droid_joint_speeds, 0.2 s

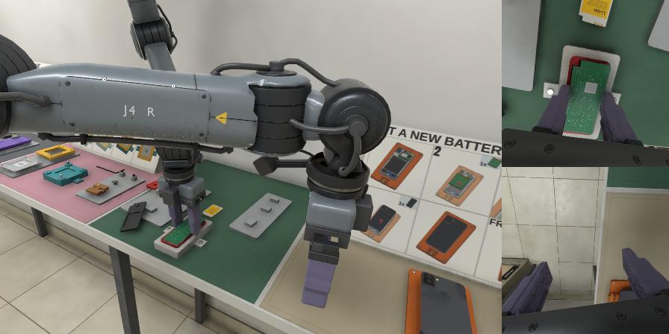R joints 6 -1 -13 86 16 -93 9, 460 -180 180, -1 0 -100, 22 98 0, 94. L joints 3 25 -66 88 -20 -65 -29, 214 87 36, 7 4 -100, 90 -43 5, 42. Torso joints 746. Base. Camera 366 -497 470, -1 90 -43, 100 4 6

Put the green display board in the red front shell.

[0.00, 0.00, 0.00, 0.00, 0.00, 0.00, 0.00, 0.00, 0.00, 0.00, -0.05, 0.00, 0.05, 0.01, 0.00, 0.60, 0.000, 0.000, 0.000, 0.00]
